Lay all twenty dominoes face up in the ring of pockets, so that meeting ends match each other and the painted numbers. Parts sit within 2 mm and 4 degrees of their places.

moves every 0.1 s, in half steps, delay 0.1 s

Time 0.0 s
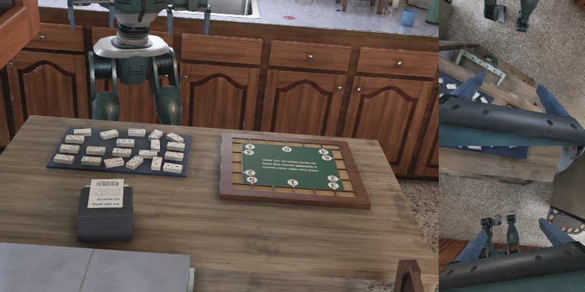C530 R406633661500600500405500469110e332590672 L481639673499600500595501531110e539586721

hold
B501501497
B505504489
B511507478
B517511466
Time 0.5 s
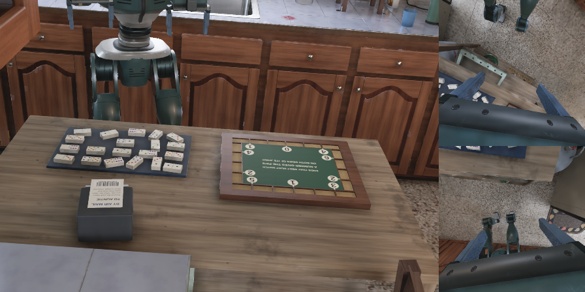C530 R405633660500600500404500471110e332590673 L480639671499600500596501529110e540586719

B523514456
B527517446
B531519439
B534521432
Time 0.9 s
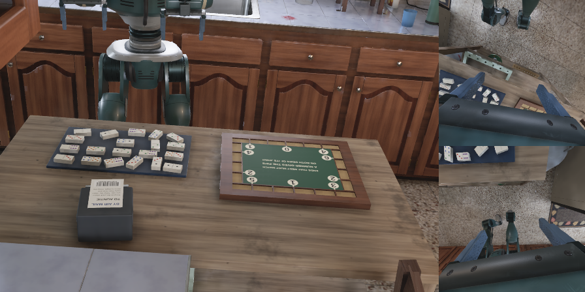C530 R400633656500600500401500485110e330590679 L476639656499600500599501516110e541586698

B537523426
B539524423
B540524422
B540524421
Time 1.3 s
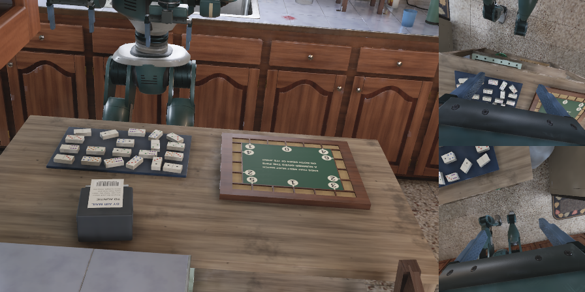C530 R390633651500600500401500510110e327590692 L463639632499600500600501490110e536586652

B539523423
B537522426
B535521430
B532519437
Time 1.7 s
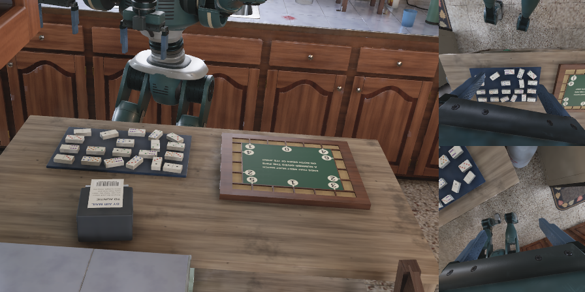C530 R381633649500600500405500530110e328590700 L449639615499600500596501470110e526586625

B528518444
B523515454
B518512463
B513508473
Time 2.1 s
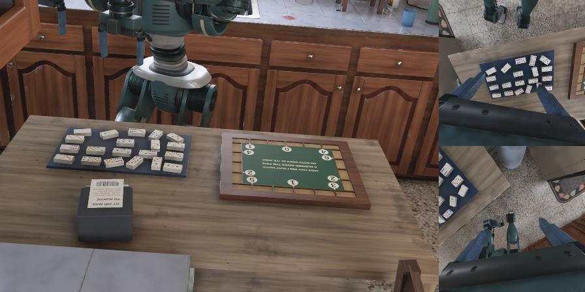C530 R374633648500600500410500544110e329590708 L435639604499600501590501456110e512586600

B507505485
hold
hold
hold
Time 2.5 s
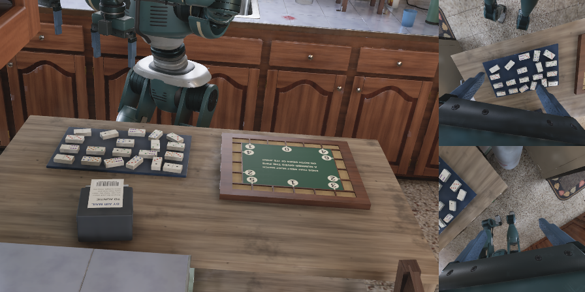C530 R372633648500600500412500548110e330590710 L432639602499600500588501452110e507586593

hold
hold
hold
hold
R500508500e500508500 L500508500e500508500
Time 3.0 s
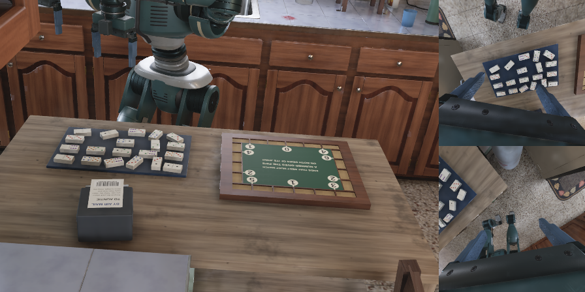C530 R372633648500600500412500548110e330590710 L432639603499600500588501452110e507586593

R500524500e500524500 L500524500e500524500
R500540500e500538500 L500540500e500538500
R500548500e500544500 L500548500e500544500
R500548500e500546500 L500548500e500546498
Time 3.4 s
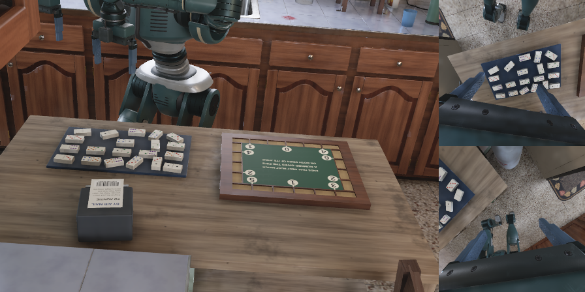C530 R372640648500600500412500548110e330595710 L432645602499600500588501452110e507591593

R500542500e500544500 L500542500e500544500
R500528500e502534500 L500528500e500534502
hold
R500502500
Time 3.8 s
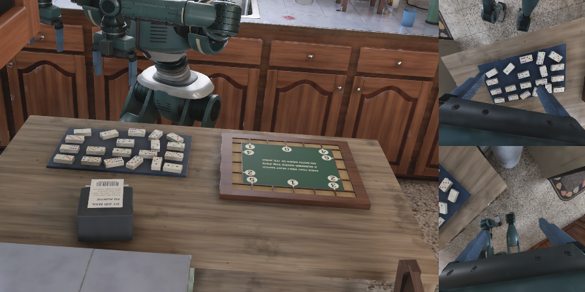C530 R372648648500600500412500548110e330604710 L432653602499600500588501452110e507600593

hold
hold
hold
L502506496500490500460
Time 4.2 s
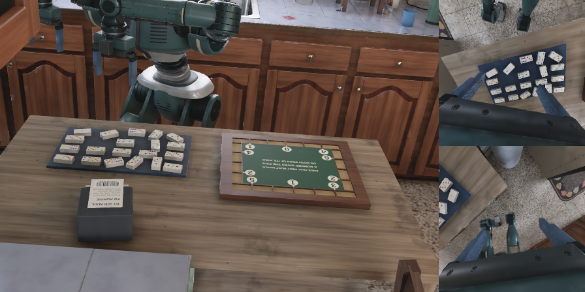C530 R372647648500600500412500548110e330604710 L432653602499600500588501452110e507600593

L503512490500478500460
R500500500 L507524480500460500460
L508534469500442500460
L509544459500424500460
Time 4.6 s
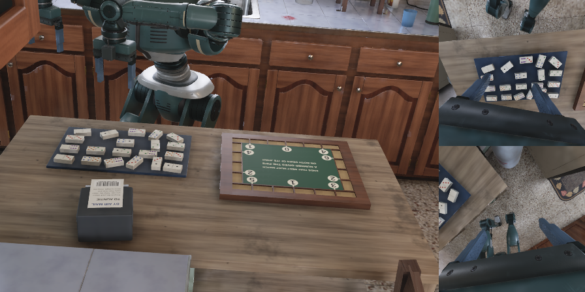C530 R372647648500600500412500548110e330604710 L433656599499600500596501473082e508601593

L511548453500412500460e514512497
L513554451500406500467e512510497
L515554451500404500500
L515556453500404500500
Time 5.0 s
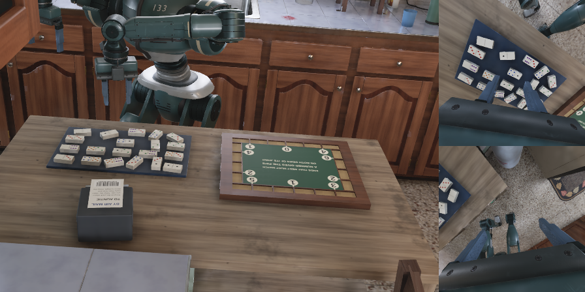C530 R372647648500600500412500548110e330604710 L435667589500600500593500537046e511604592

L513558453498406500500
L513560451498406500500
L513556453500410500500e500516496
L511546461500422500500
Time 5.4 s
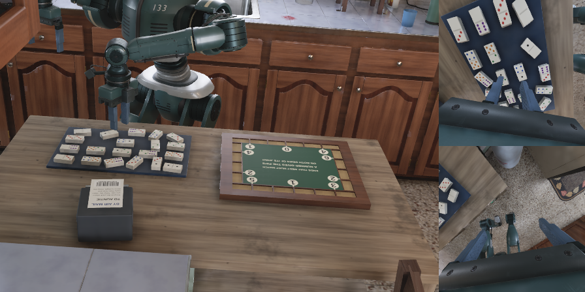C530 R372647648500600500412500548110e330604710 L439680579500600500546500589036e512609590

L508530467498436500500
L507516478498456500500
L503508486500474500500
L502502494500488500500
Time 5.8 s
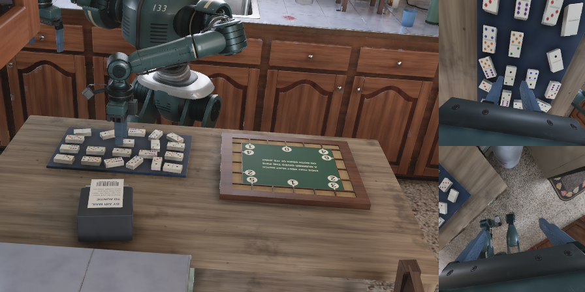C530 R372647648500600500412500548110e330604710 L440686573500600500506500600036e511611590

hold
hold
L500500500500500500500
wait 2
L500516500
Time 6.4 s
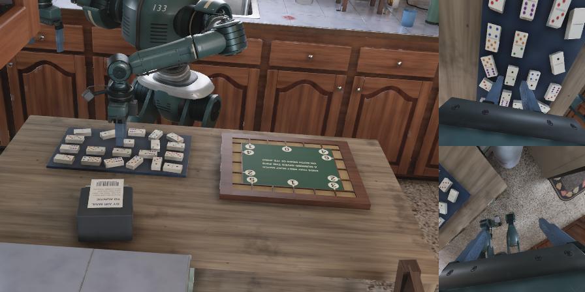C530 R372647648500600500412500548110e330604710 L440686572500600500502500600036e511611590

L502530498500502500500
L502532498
L500524498
L500520500
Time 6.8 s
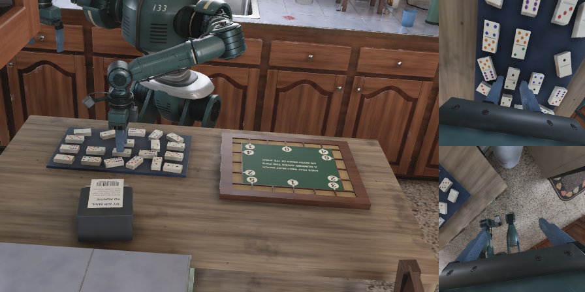C530 R372647648500600500412500548110e330604710 L441692572500600500503500600036e511613589

L500518500
L500514500
L500508500500500500479
hold
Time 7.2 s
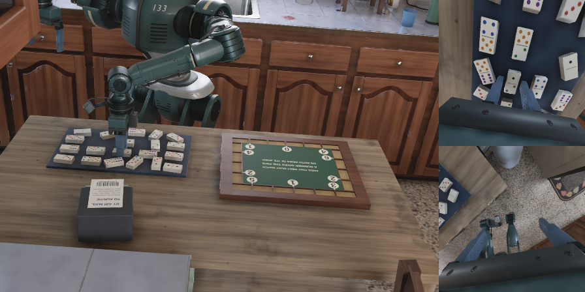C530 R372647648500600500412500548110e330604710 L441695572500600500503500600036e510615589

hold
hold
L500496500
L502482500500498500500
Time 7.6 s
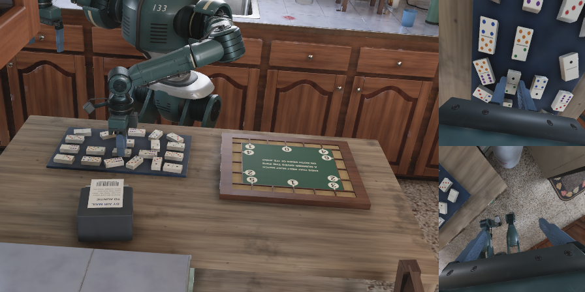C530 R372647648500600500412500548110e330604710 L441695572500600500503500600024e510615589

L506466498500494500500
L522460493500482500500
L541464487500468500500
L567472480500446500500e557480514
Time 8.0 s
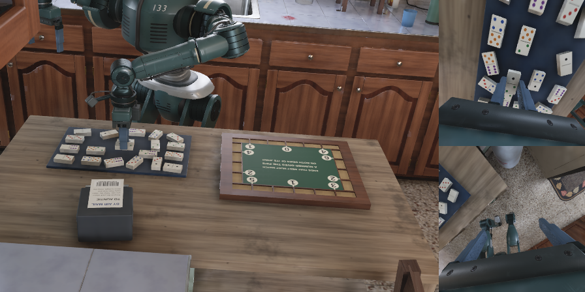C530 R372647648500600500412500548110e330604710 L445688570500600500490500600024e516612590

L588480472500428500500
L602490467498416500500
L608496465498412500500
L612498464498410500500
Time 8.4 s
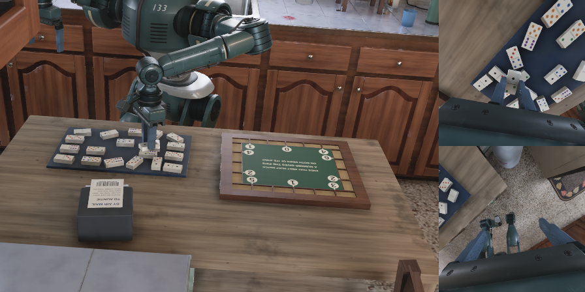C530 R372647648500600500412500548110e330604710 L464685564500600499442501582024e528611594

L612500462498408500500
L612502462498408500500
L612500462498408500500
L612500464500408500500
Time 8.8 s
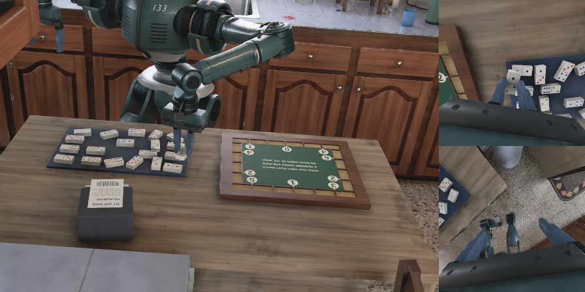C530 R372647648500600500412500548110e330604710 L491685555500600497402501518024e549616604

L610500463498408500500
L610500463498410500500
L610500463498410500500
L612500462498408502500
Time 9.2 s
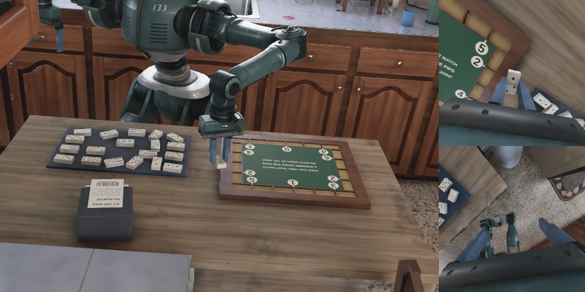C530 R372647648500600500412500548110e330604710 L513684548501600497409500459024e557620609

L610502463496410502500
L610504463496412502500
L606504465498414502500
L592504470498424502500
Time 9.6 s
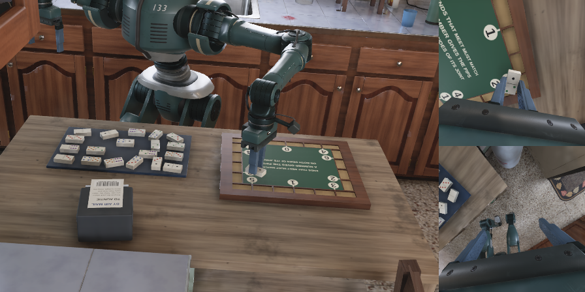C530 R372647648500600500412500548110e330604710 L537685540501600496456497410024e561623614

L573506475498440500500
L549506481498458500500
L527504488498476500500
L514502495498488500500
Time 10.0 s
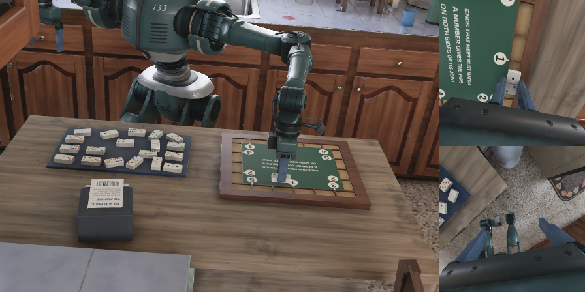C530 R372647648500600500412500548110e330604710 L552686536502600495496495400024e561624613

hold
hold
hold
hold
L502510498
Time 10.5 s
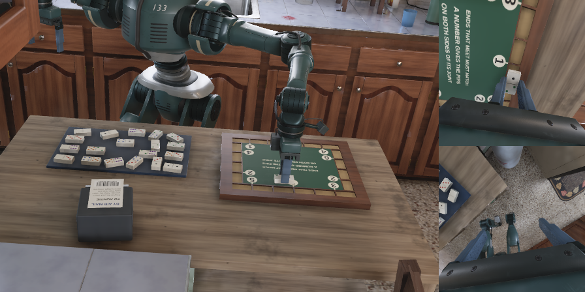C530 R372647648500600500412500548110e330604710 L552686536502600494498494400024e561624613

L506518496
L506522498
L502518498
L500516500
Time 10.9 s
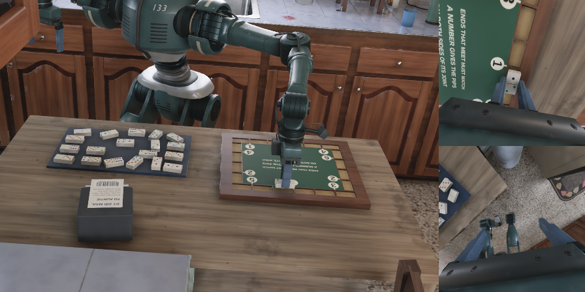C530 R372647648500600500412500548110e330604710 L553690535502600495498495400024e560624612

L498514500
L498510502
L498506502502500500500
L500504502504500502500
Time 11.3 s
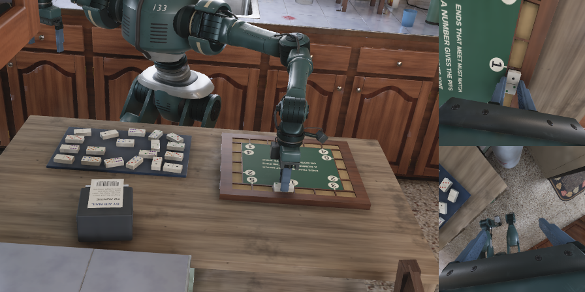C530 R372647648500600500412500548110e330604710 L553692535502600495498495400024e560625612

L500506500506502502500
L500504498506500502500
hold
hold
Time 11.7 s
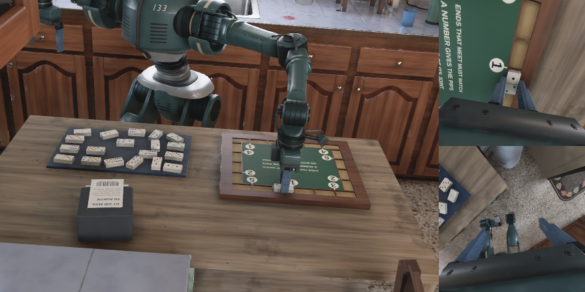C530 R372647648500600500412500548110e330604710 L553693535501600499498499400024e558625610

hold
L500500500500500500511
hold
hold
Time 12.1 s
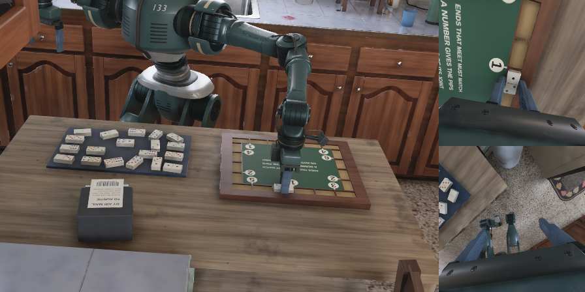C530 R372647648500600500412500548110e330604710 L553693535501600499498499400032e558625610

hold
L500492500500502500500
L498478502
L486466505500510500500
L469466510500522500500
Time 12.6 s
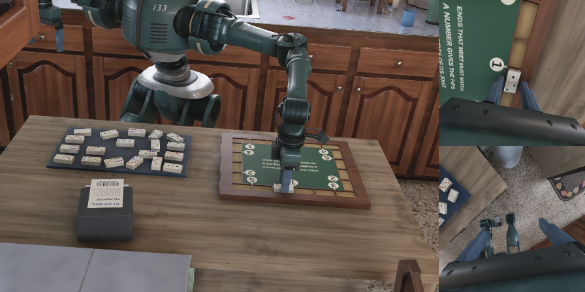C530 R372647648500600500412500548110e330604710 L553690535501600499496499400035e559624611

L443470516500540500500
L417480524500556498500
L398486529500568498500
L386492534502578500500
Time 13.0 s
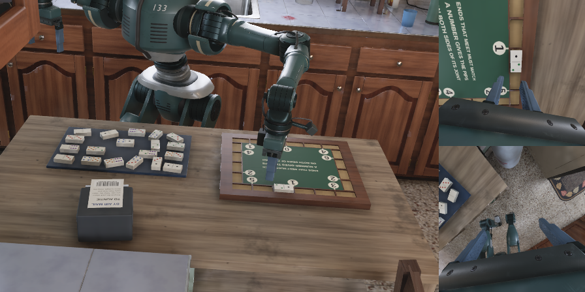C530 R372647648500600500412500548110e330604710 L541685538501600498469499405035e560623612

L382496536502582500500e483484485
L382500534502582500500
L382498534500582500500
L380500534500582500500
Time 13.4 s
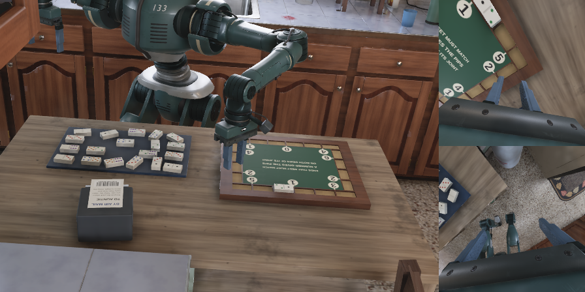C530 R372647648500600500412500548110e330604710 L516684545501600499421500439035e557621609

L382500534502580500500
L382500534502580500500
L382500534500582500500e437480462
L384500534500582500500e429478463
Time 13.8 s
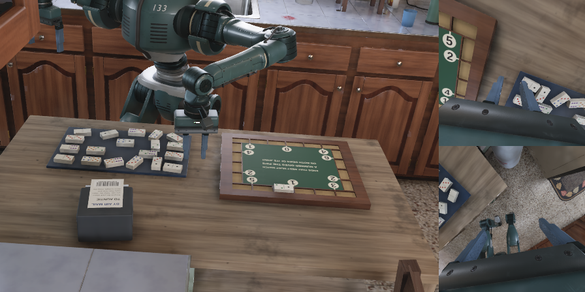C530 R372647648500600500412500548110e330604710 L490684553501600499400501496035e547618601

L384498534502582500500
L382498532502582500500
L382502532500580500500
L382502532500580500500
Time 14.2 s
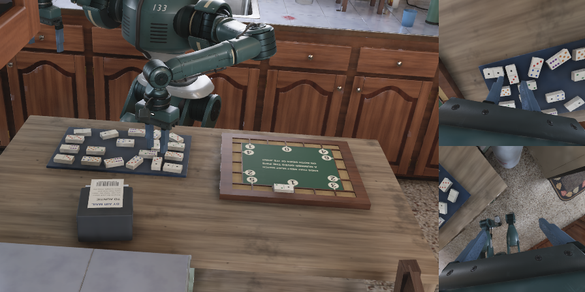C530 R372647648500600500412500548110e330604710 L464684560501600499417501555035e530614593

L382504532500582502500
L384510532502580502500e401502487
L396516529502572500500
L411518524500562500500
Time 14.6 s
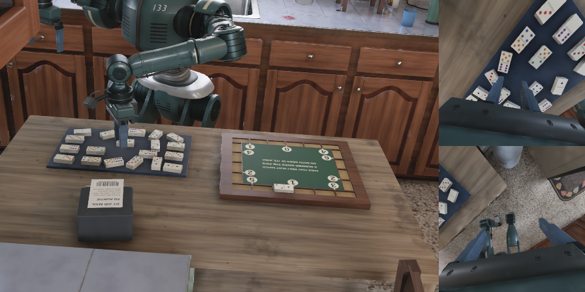C530 R372647648500600500412500548110e330604710 L438685567500600500463501593035e509615589

L433520518500546502500
L457518511500530502500
L478514505498516502500
L492508503
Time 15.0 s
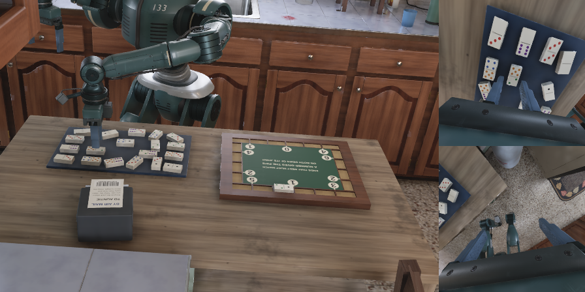C530 R372647648500600500412500548110e330604710 L422690572500600500500500600035e494618589

L498502500500500500500
L500500500
hold
hold
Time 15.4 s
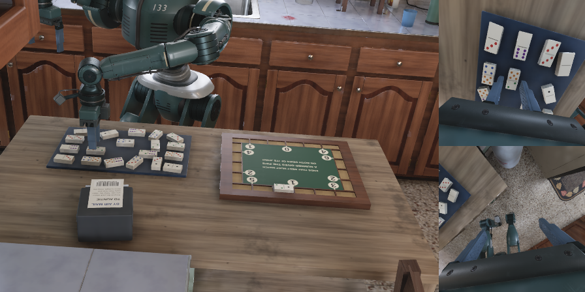C530 R372647648500600500412500548110e330604710 L422690572500600499501501600035e494618589

hold
L502508502502498500500
L504516504
L504522504500498500500
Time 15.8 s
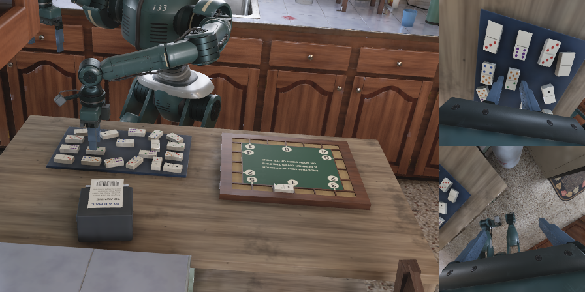C530 R372647648500600500412500548110e330604710 L422692572500600500500500600035e494619589

L502520500
L500514500
L500508500500500500480
L500504500
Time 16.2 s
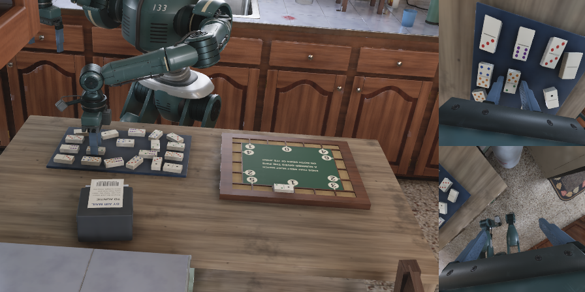C530 R372647648500600500412500548110e330604710 L422695573500600500499500600034e494621588

hold
hold
L500498500
L502482500
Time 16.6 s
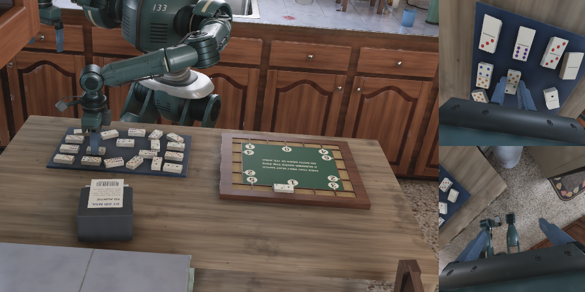C530 R372647648500600500412500548110e330604710 L422695573500600500499500600024e494621588

L506464498
L524456492
L543460487
L571470479
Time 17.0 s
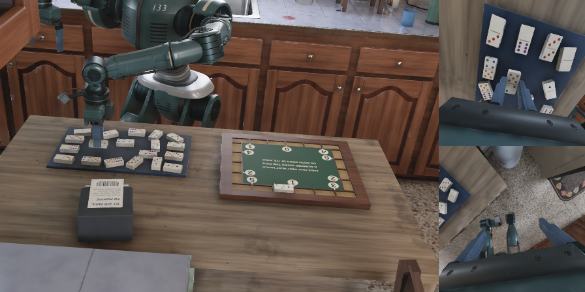C530 R372647648500600500412500548110e330604710 L426688572500600500499500600024e497618588

L592480472
L608490467500502498500e595492510
L616494462e595494516
L618498462e594502520
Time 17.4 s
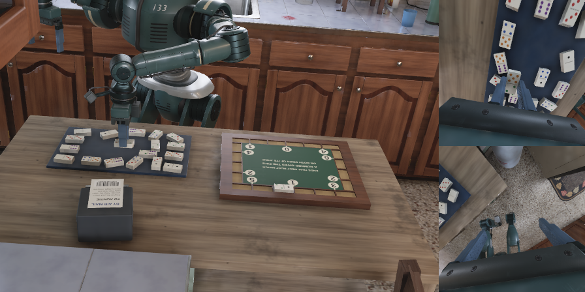C530 R372648648500600500412500548110e330604710 L447684565500600499500501600024e514615589

L618500462498500498500e592508526
L618500462e586508530
L616500462
L616500462498502500500
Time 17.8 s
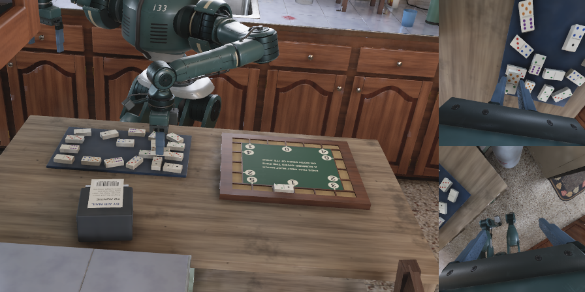C530 R372647648500600500412500548110e330604710 L472684557501600498500502600024e534617595

L618502462
L618500462
L616500462498500498500
L616500460
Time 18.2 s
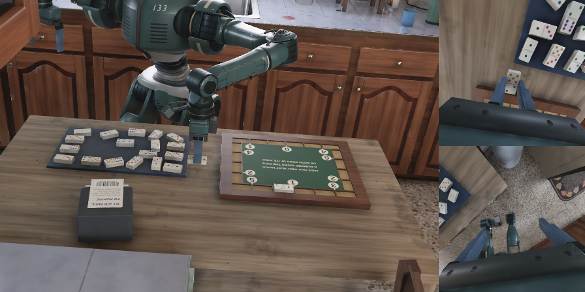C530 R372647648500600500412500548110e330604710 L498684549501600497501503600024e549620603

L618502460
L616508462498502498500e526506522
L612512464
L594512468
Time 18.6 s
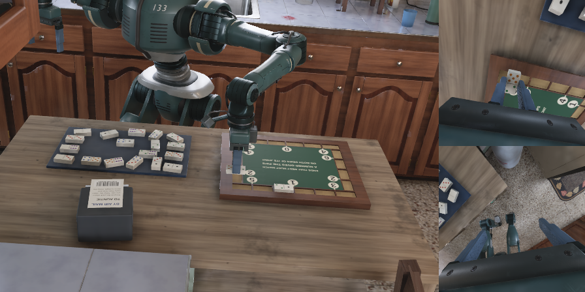C530 R372647648500600500412500548110e330604710 L524685540502600496502504600024e557623609

L578514473
L555514480
L531512490
L514508495
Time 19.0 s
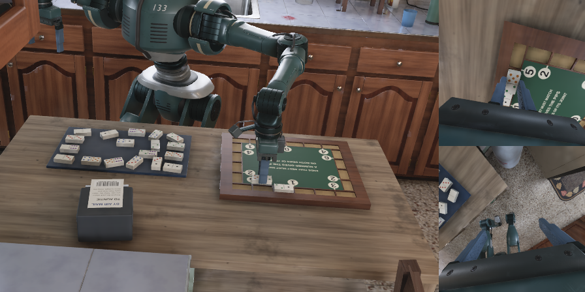C530 R372647648500600500412500548110e330604710 L539688535502600496502504600024e558624610

L504504498
hold
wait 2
L498508502
L496516504498500498500
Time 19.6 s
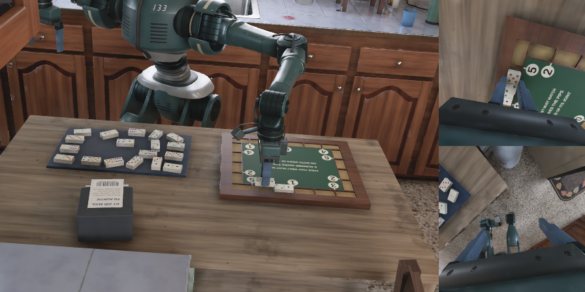C530 R372647648500600500412500548110e330604710 L540689535502600496502504600024e558625610

L498518504
L500514500
L498510500
L496506502502500500500
